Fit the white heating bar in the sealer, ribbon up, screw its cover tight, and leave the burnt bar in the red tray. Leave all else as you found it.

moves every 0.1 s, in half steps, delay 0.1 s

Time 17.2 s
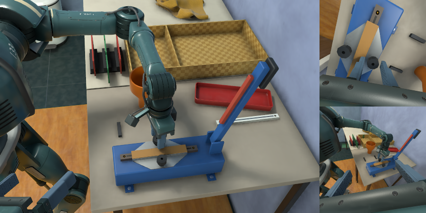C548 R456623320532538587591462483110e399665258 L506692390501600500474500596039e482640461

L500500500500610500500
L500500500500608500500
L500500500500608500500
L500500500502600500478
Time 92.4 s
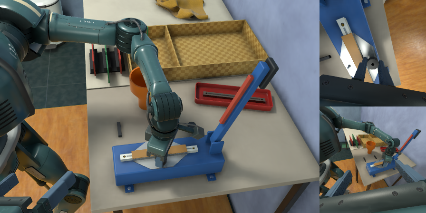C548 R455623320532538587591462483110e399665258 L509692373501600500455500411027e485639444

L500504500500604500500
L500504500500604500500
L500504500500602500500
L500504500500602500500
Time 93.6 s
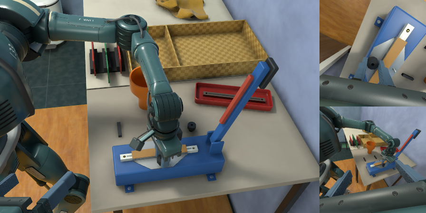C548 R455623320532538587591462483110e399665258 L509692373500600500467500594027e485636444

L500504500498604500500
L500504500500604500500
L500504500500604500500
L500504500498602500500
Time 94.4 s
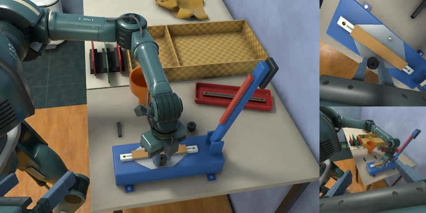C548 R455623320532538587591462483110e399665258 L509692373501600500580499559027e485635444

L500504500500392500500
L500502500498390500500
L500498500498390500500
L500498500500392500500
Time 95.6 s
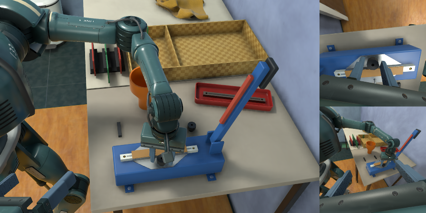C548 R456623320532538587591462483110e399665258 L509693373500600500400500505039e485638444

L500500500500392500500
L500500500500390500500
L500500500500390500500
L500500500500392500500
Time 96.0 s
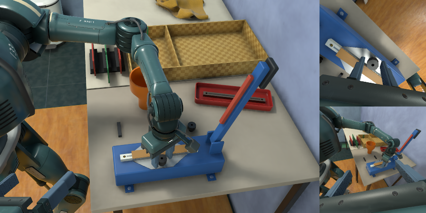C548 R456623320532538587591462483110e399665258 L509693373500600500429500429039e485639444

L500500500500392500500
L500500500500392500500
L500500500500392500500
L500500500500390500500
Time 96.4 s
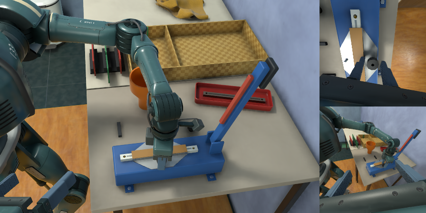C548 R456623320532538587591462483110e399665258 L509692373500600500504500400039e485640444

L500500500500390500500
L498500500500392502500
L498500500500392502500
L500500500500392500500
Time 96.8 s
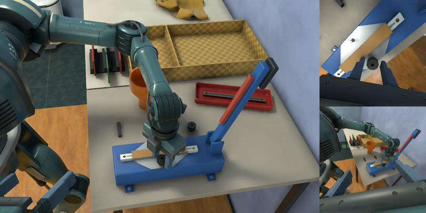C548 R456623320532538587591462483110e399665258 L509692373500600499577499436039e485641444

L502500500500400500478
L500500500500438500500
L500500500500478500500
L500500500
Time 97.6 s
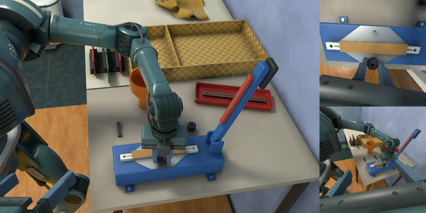C548 R456623320532538587591462483110e399665258 L509692373500600499600500495026e484643444

L500500500500608500500
L500500500500608500500
L500500500500608498500
L500500500500610498500
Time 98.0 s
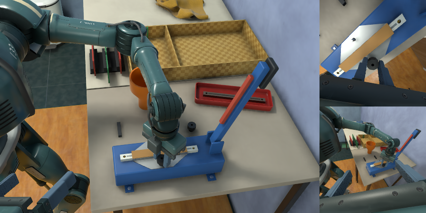C548 R456623320532538587591462483110e399665258 L509692373500600500565500424026e485641444

L500500500500610498500
L500500500500608498500
L500500500500608498500
L500500500498608498500
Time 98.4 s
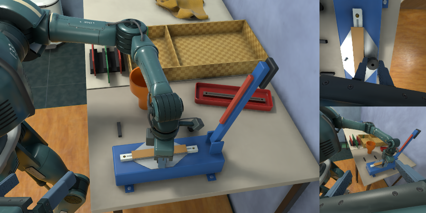C548 R456623320532538587591462483110e399665258 L509692373500600500488500401026e485640444

L500500500498608500500
L500500500498610500500
L500500500498610500500
L500500500498608500500
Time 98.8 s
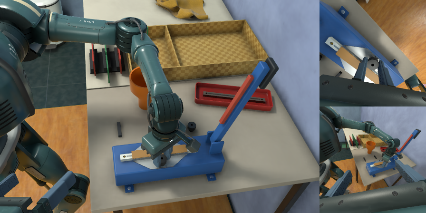C548 R456623320532538587591462483110e399665258 L509693373500600500418500442026e485638444

L500500500498608500500
L500500500498608500500
L500500500498608500500
L500500500498610500500
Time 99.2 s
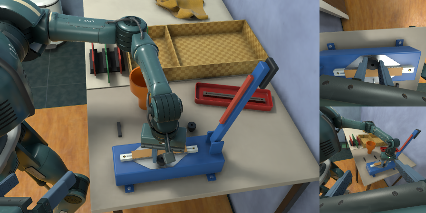C548 R456623320532538587591462483110e399665258 L509693373501600500402501521026e485637444

L500500500498610500500
L500500500498608502500
L500500500498608502500
L500500500498608502500
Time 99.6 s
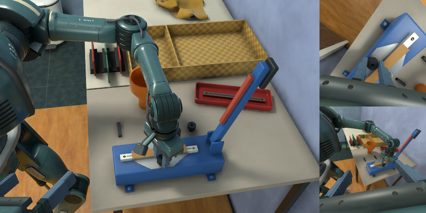C548 R455623320532538587591462483110e399665258 L509693373501600500449500586026e485637444

L500500500500608502500
L500500500500610502500
L500500500500610502500
L500500500500608500500
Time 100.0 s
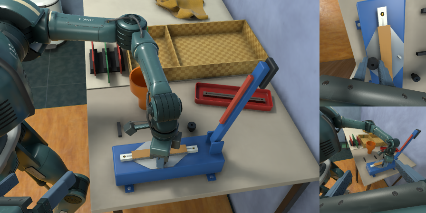C548 R455623320532538587591462483110e399665258 L509693373501600500530500595026e485636444

L500500500500608500500
L500500500500594500512
L500500500500518500500
L500500500500434502500
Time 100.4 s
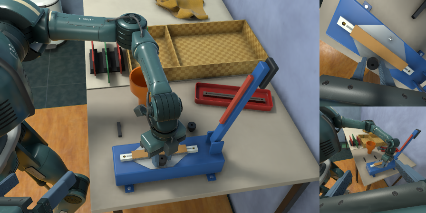C548 R456623320532538587591462483110e399665258 L509693373501600499584500555035e485636445

L500500500500398502500
L500502500500392500500
L500502500500390500500
L500500500500390500500
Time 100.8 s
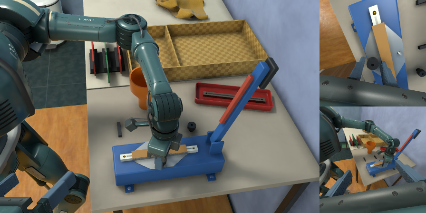C548 R456623320532538587591462483110e399665258 L509693373501600499524500597038e485636445

L500500500500392500500
L500500500500392502500
L500500500500392502500
L500500500500392500500
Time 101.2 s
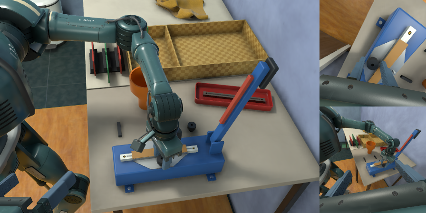C548 R456623320532538587591462483110e399665258 L509693373500600499444501583038e485637445

L500500500500392500500
L500500500500390500500
L500500500500390500500
L500500500500392500500
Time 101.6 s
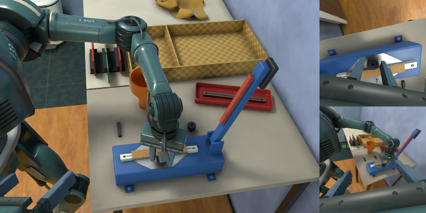C548 R456623320532538587591462483110e399665258 L509693373501600499401501515038e485638445

L500500500500392502500
L500500500500392502500
L500500500500392500500
L500500500502390500500
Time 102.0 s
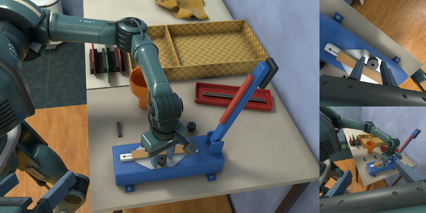C548 R456623320532538587591462483110e399665258 L509693373500600499422500437038e485639445

L500500500502390500500
L500500500500392500500
L500500500500392500500
L500500500500392500500
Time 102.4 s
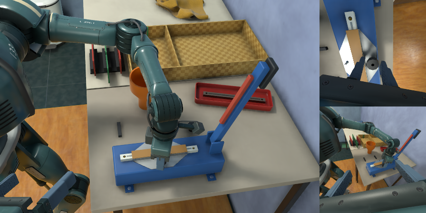C548 R456623320532538587591462483110e399665258 L509693373500600500494500400038e485640444

L500500500500392500500
L500500500500390500500
L500500500500390500500
L500500500500392500500
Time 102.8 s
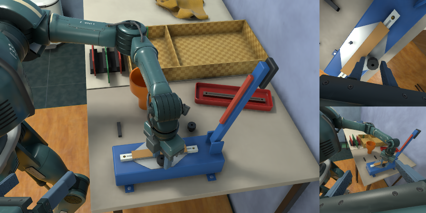C548 R456623320532538587591462483110e399665258 L509693373501600500570499429038e485641444

L500500500500392500500
L500500500500400502478
L500500500500438502500
L500500500500478500500
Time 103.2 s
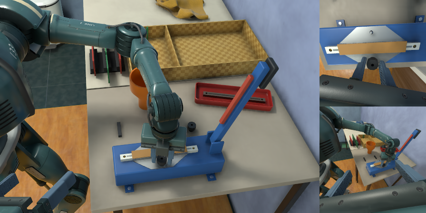C548 R456623320532538587591462483110e399665258 L509693373500600500600500496028e484643444

hold
hold
L500500500500546500500
L500500500500592498500
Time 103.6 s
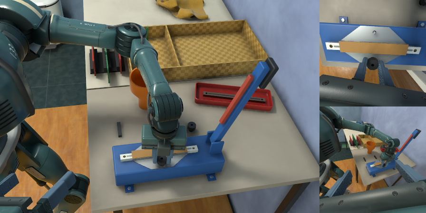C548 R456623320532538587591462483110e399665258 L509693373500600500600500495027e484643444

L500500500500608498500
L500500500500608498500
L500500500500608498500
L500500500498610498500
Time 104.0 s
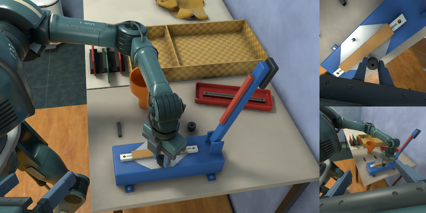C548 R456623320532538587591462483110e399665258 L509693373500600500565500424027e485641444

L500500500498610500500
L500500500498608500500
L500500500498608500500
L500500500498608500500
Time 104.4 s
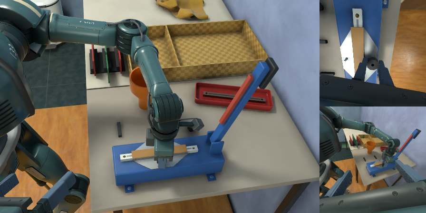C548 R456623320532538587591462483110e399665258 L509693373500600500488500401027e485640444

L500500500498608500500
L500500500498610500500
L500500500498610500500
L500502500498608500500
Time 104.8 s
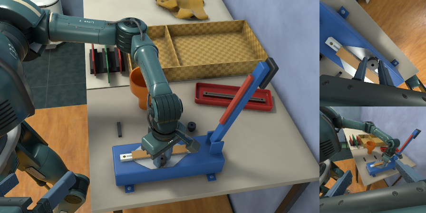C548 R456623320532538587591462483110e399665258 L509693373501600501418501442027e485639444

L500502500498608500500
L500502500498608502500
L500502500498608502500
L500502500498608502500
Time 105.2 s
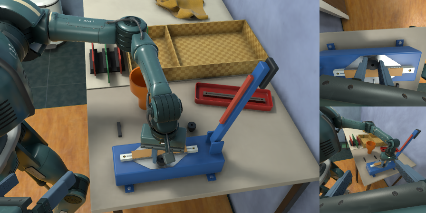C548 R455623320532538587591462483110e399665258 L509693373501600500402501521027e485638444

L500502500500608502500
L500502500500610502500
L500502500500610502500
L500502500500608502500
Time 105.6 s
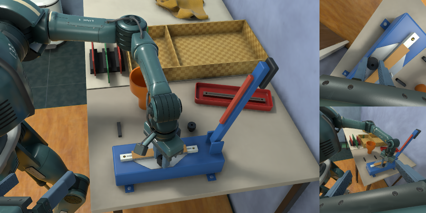C548 R455623320532538587591462483110e399665258 L509693373501600500450501586027e485637444

L500502500500608500500
L500502500500608500500
L502502500500608500500
L502502500500610500500
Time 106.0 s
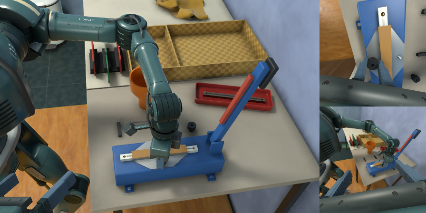C548 R455623320532538587591462483110e399665258 L509693373501600499529500596027e485636445

L500502500500612500500
L500500500500500500500
hold
hold
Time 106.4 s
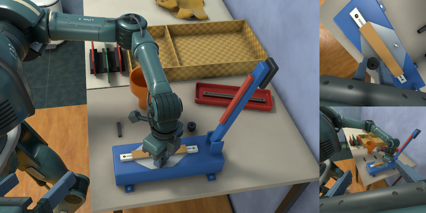C548 R456623320532538587591462483110e399665258 L509693373500600500558500581027e485636445

hold
hold
L500500500500498500512
hold
hold
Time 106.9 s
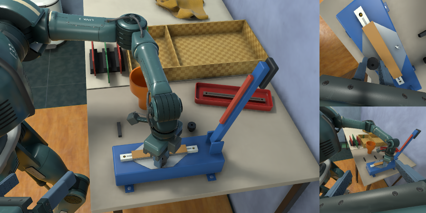C548 R456623320532538587591462483110e399665258 L509693373500600500557500582031e485636445

L500500500500498500500
hold
L500490500500494500500
L500476500500484500500
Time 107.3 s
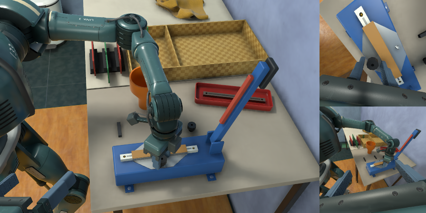C548 R456623320532538587591462483110e399665258 L509693373500600500556500583039e485636445

L504468508500470500500
L507468520500454500500
L511478534500444500500
L514492547500440500500
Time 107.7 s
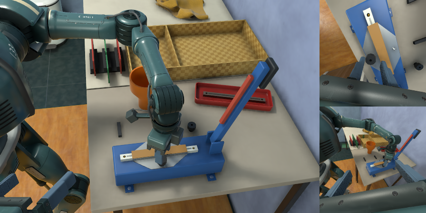C548 R456623320532538587591462483110e399665258 L510687375501600500536500593039e485633447

L518504551500440502500
L518510551500440502500
L518514551500440500500
L518516551500440500500
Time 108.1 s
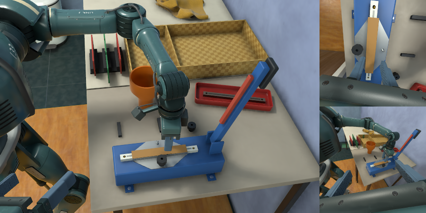C548 R456623320532538587591462483110e399665258 L513687386500600499490501600039e484633455

L520516551500440500500
L522514551500440500500
L522514549500440500500
L524514547500440500500
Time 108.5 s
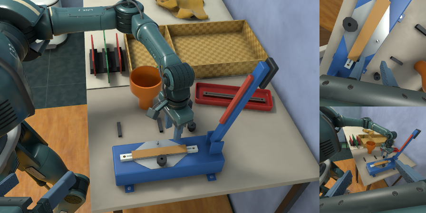C548 R456623320532538587591462483110e399665258 L518690397500600499447501585039e482635464

L526514547500440500500
L528514545500440500500
L532514541500440500500
L537516539500440502500
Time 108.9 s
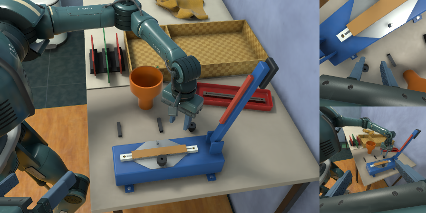C548 R456623320532538587591462483110e399665258 L523693408501600499414501552039e480637470

L539518535500440502500
L539522531502442500500
L529524523502454498500
L518526513500468498500
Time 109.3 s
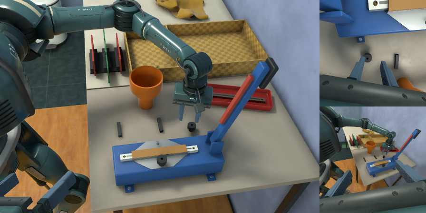C548 R456623320532538587591462483110e399665258 L532697416500600500400500508039e480639470

L508520506500482500500
hold
hold
L500500500500500500500
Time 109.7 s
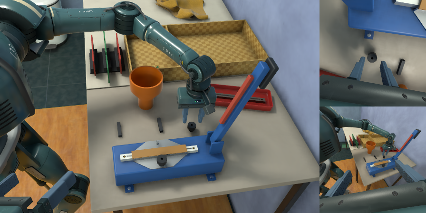C548 R456623320532538587591462483110e399665258 L534701418500600500400500492039e480641469

L500500500
L500502500
L500512500500504500500
L502522500500508500500
L502526500500510500500
L502526500500512498500
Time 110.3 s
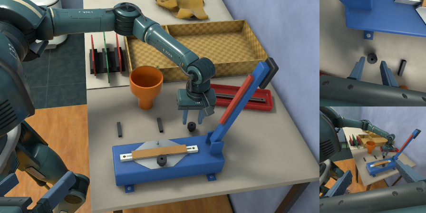C548 R456623320532538587591462483110e399665258 L534704418500600500400500495039e480642469

L500524500500510498500
L500518500500508500478
L500510500
hold
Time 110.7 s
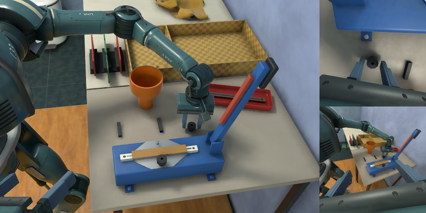C548 R456623320532538587591462483110e399665258 L534709418501600500400501502034e479644468

hold
hold
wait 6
L498488502500494500500
L496472500500486500500
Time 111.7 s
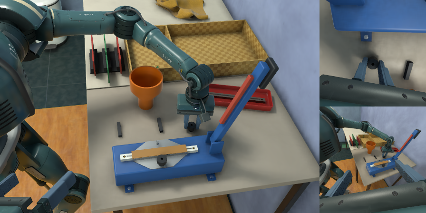C548 R456623320532538587591462483110e399665258 L534709418501600500400501503027e479644468

L488458498500474500500
L474452495500462500500
L452456486500458500500
L435464478500456500500
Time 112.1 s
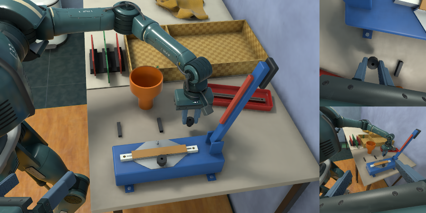C548 R456623320532538587591462483110e399665258 L531701417501600500401501483027e479641471

L431468459500454500500
L434470446500454502500
L440470432500456502500e513486472
L449470428500456500500e517482461
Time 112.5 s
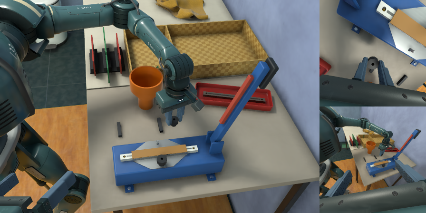C548 R455623320532538587591462483110e399665258 L517694409501600500413501451027e478639474

L458474432500456500500
L468480443500458502500
L479484459500468502500
L487490473500480500500
